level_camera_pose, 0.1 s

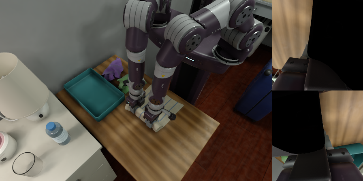R -19 768 454, -5 100 -3, -68 -5 -73, 32. L 67 772 372, -4 100 -6, 68 7 73, 37. Base. Camera 790, -2 80 60, 100 2 0
R495692363495600497432495427032 L517693343496600494568507573037 B500500500

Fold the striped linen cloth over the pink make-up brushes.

R495692363488599488433483428030 L516692343489598486567518572035
